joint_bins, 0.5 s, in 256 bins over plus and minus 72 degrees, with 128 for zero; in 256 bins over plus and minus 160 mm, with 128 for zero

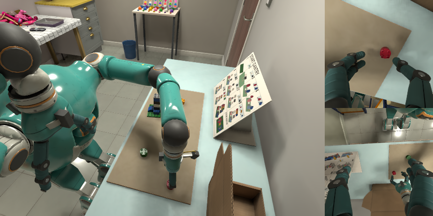R joints 13 131 64 111 -38 106 152, 311 -231 1117, 0 0 -100, 0 100 0, 126, tips 0 -75 146, 12 74 147, -12 74 147. L joints 125 22 -75 67 -85 94 0, 524 -94 867, -2 3 -100, 30 -95 -3, 63, tips 0 40 145, 12 -39 147, -12 -39 147. Torso joints 350. Base. Camera 562 -395 1454, -17 72 -67, 97 25 2

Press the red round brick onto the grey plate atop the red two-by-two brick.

128 128 128 128 128 128 128 255 128 128 128 128 128 128 128 128 128 128 122 127 119 127 127 125 128 128 128 128 128 128 128 128 128 128 128 128 128 128
